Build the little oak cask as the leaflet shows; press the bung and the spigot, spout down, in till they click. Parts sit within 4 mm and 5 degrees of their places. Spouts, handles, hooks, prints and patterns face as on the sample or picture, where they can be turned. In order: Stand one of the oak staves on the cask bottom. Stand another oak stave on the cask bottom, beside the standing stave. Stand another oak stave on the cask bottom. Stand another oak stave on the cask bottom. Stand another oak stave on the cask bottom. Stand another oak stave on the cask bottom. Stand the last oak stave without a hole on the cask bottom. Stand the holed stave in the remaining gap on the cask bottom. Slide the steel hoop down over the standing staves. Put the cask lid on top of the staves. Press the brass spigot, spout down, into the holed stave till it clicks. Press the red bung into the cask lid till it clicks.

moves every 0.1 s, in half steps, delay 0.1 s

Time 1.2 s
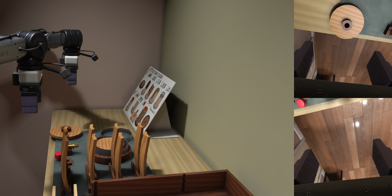C516 R420572463500600500523500403094e379537393 L424576569500600500523500403094e370541629

hold
B505500500
B518500500
B535501500
B547501500
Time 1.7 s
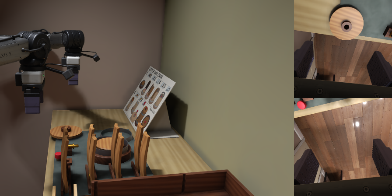C516 R423572464500600500523500403094e381537394 L427576570500600500523500403094e372541630

B551501500
B546501500
B534501500
B516500500
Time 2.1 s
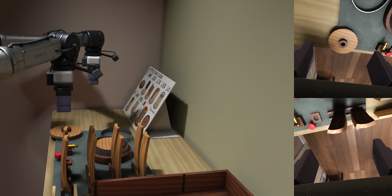C516 R443572469500600500523500403094e400537399 L448576575500600500523500403094e391541635

hold
hold
hold
hold
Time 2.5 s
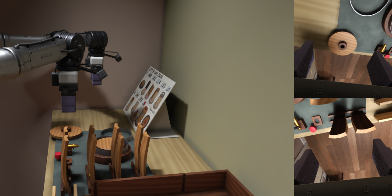C516 R445572470500600500523500403094e404537400 L449576575500600500523500403094e395541635

hold
hold
Le500490500
Le496462502
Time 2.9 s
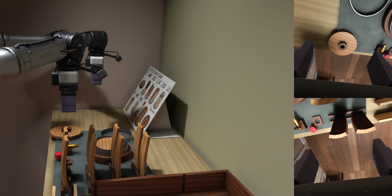C516 R445572470500600500523500403094e404537400 L449576575500600500523500403094e395541635

Le494440503
Le494438501
Le494434497
Le493434493
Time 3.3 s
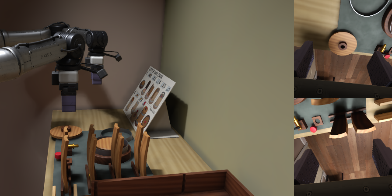C516 R445572470500600500523500403094e404537400 L449576575500600500523500403094e394531636

Le495436486
Le492436485
Le494446482
hold
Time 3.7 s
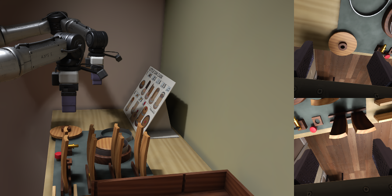C516 R445572470500600500523500403094e404537400 L449576575500600500523500403094e393518633

hold
hold
hold
R521506508498516500460 L512506517504500502460e502498496
R546512518496536500460 L526516538508500501460e505504493
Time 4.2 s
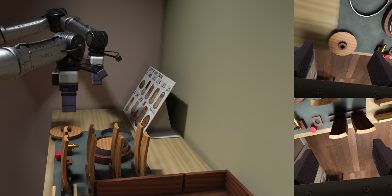C516 R445572470500600500523500403094e404537400 L449576575500600500523500403094e392514632

R575520529496558498460 L542534556514500503460e511518491
R596524537494576499500 L547550564517500504460e519530486
R609530541492586501460 L537552553515500505460
R613532543492590503462 L526542536510500501467
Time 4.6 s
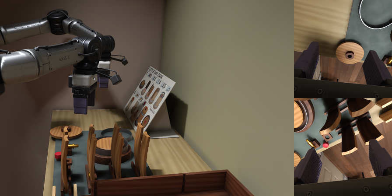C516 R459576475499600497485497401078e413537409 L456582585498600508523509403073e395517630

R613532543492592503500 L512524517506500499500
R613530543492592503500
R609530543494588505500 L500500502
R601530542494582505500e546508622 Le498500502
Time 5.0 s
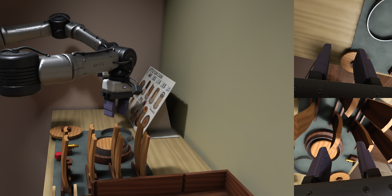C516 R482582484493600494429490431041e427539429 L460588590497599513523514404040e396521629

R580522532496564504500e535506607
R559514522498546502500e521504584
R531508511500526500500
hold
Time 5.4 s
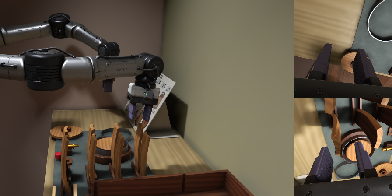C516 R499587490486599496405486471040e435541451 L460588590497599513523514404040e396521629

R502502500
hold
hold
R498518500500500500496
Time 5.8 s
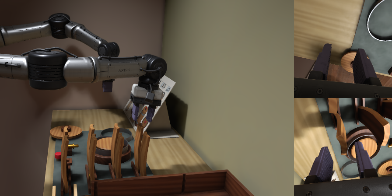C516 R501587491486599497404486475040e435541454 L460588590497599513523514404040e396521629

R496536498500500500490
R494552497
R494554497
R494548497
